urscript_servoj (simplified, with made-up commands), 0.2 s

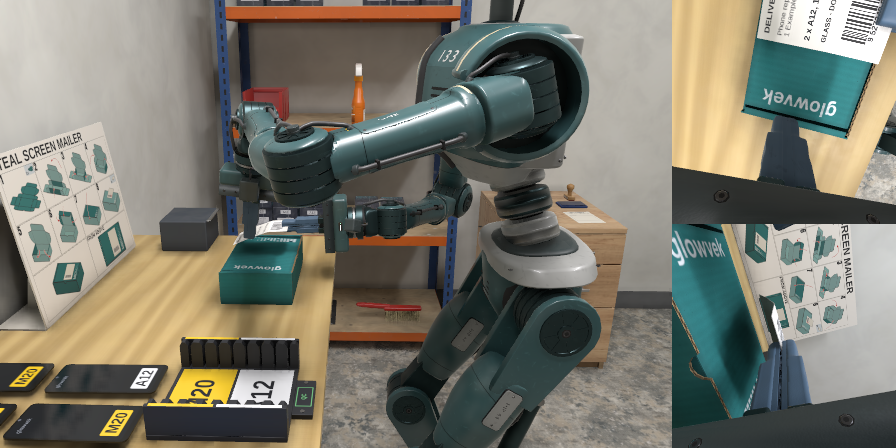R joints -6 24 -54 120 -73 -58 -10, 402 -86 898, 100 0 -5, 5 0 100, 0. L joints 74 22 -81 98 71 -86 -17, 461 20 921, 12 -12 -99, -99 0 -12, 0. Torso joints 407. Base. Camera 275 1017 1252, 3 -95 -30, -100 -3 0
right: servoj([-0.1053, 0.4108, -0.9349, 2.0920, -1.2772, -1.0194, -0.1733])
right: rq_move(255)
left: servoj([1.2987, 0.3848, -1.4165, 1.7078, 1.2414, -1.5039, -0.2890])
left: rq_move(255)
set_torso([0.407])
set_base([0.000, 0.000, 0.0000])

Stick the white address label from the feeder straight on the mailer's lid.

right: servoj([-0.1029, 0.4126, -0.9453, 2.0599, -1.2998, -1.0196, -0.1347])
right: rq_move(254)
left: servoj([1.3143, 0.1909, -1.4523, 1.4776, 1.2425, -1.5433, -0.3197])
set_base([0.000, 0.000, -0.0003])
